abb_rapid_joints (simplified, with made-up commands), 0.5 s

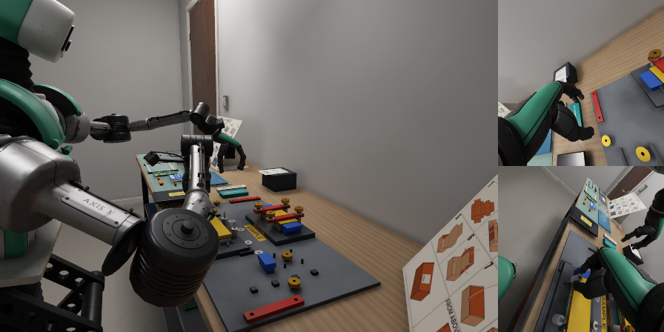R joints 64 33 -64 118 71 -69 -6, 387 50 98, 3 3 -100, 17 99 4, 3, tips 15 34 124, 16 59 126, 7 45 63, -10 43 56, -22 42 51. L joints 76 58 -63 104 51 -78 54, 579 259 147, 1 0 -100, -98 -18 -1, 62, tips 15 -8 124, 24 -85 125, 6 -85 125, -10 -40 66, -21 -39 60. Torso joints 251. Base. Camera 212 -714 400, 40 89 -23, 91 -41 1
T_ROB_R: MoveAbsJ [63.8,33.2,-63.7,117.8,70.7,-68.7,-6.2], v10, fine, tool0;
T_ROB_R: g_MoveTo 3.0;
T_ROB_R: Set_thumb [15.3,33.8,124.2];
T_ROB_R: Set_index [16.3,58.6,125.7];
T_ROB_R: Set_middle [6.7,44.9,63.0];
T_ROB_R: Set_ring [-10.0,43.1,55.6];
T_ROB_R: Set_little [-21.8,41.9,51.0];
T_ROB_L: MoveAbsJ [76.1,57.6,-63.0,104.2,51.4,-78.4,53.6], v10, fine, tool0;
T_ROB_L: g_MoveTo 62.0;
T_ROB_L: Set_thumb [15.4,-8.1,124.4];
T_ROB_L: Set_index [23.7,-84.9,125.4];
T_ROB_L: Set_middle [6.4,-85.2,125.4];
T_ROB_L: Set_ring [-9.7,-40.4,66.0];
T_ROB_L: Set_little [-21.0,-39.1,59.8];
Set_torso [250.9];
Set_base [0.0,0.0,0.0];

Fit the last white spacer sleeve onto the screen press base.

T_ROB_R: MoveAbsJ [63.5,33.2,-63.8,117.7,70.5,-68.4,-6.3], v10, fine, tool0;
T_ROB_R: g_MoveTo 0.0;
T_ROB_R: Set_thumb [16.2,45.1,121.2];
T_ROB_R: Set_index [17.9,47.3,122.1];
T_ROB_R: Set_middle [6.6,44.9,62.8];
T_ROB_R: Set_ring [-10.2,43.4,55.3];
T_ROB_R: Set_little [-21.2,41.3,51.1];
T_ROB_L: Set_thumb [15.4,-8.3,124.4];
T_ROB_L: Set_index [23.7,-84.8,125.4];
T_ROB_L: Set_middle [6.3,-85.1,125.4];
T_ROB_L: Set_ring [-9.8,-40.4,65.2];
T_ROB_L: Set_little [-21.7,-39.2,59.4];
Set_base [0.0,0.1,0.0];
